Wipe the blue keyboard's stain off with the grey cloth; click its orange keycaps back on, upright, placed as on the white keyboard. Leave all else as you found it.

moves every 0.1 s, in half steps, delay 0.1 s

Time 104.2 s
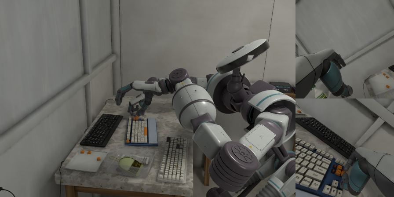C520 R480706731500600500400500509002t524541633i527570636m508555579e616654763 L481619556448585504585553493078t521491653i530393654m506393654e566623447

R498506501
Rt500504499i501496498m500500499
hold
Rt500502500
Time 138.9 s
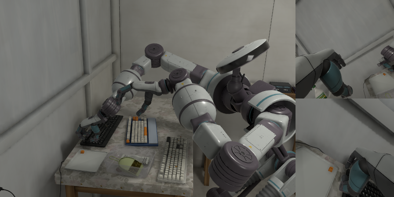C520 R414702629492600502402492520014t524534634i526582636m509554593e507596704 L481619556448585504585552493078t521491653i530393654m506393654e565623447

R481540475498500494500e476538473
R494522496499500498500
hold
hold
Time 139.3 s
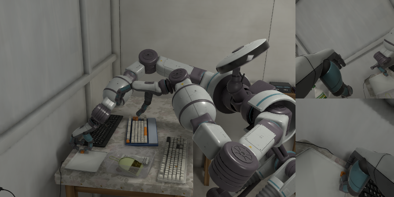C520 R409710621501600500402500521014t524534634i526582636m509554593e501602695 L481619556448585504585552493078t521491653i530393654m506393654e566623447

hold
R500508500t500502500i500498500
R501512497500498500500t500505500i501495500
R501512497i501495500
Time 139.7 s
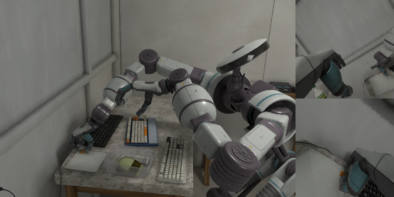C520 R409710621500600500402500521013t524535634i526582636m509554593e501602695 L481619556448585504585553493078t521491653i530393654m506393654e566623447

Ri501495500
Ri501495500
Ri501495500
Rt500502500i500495500
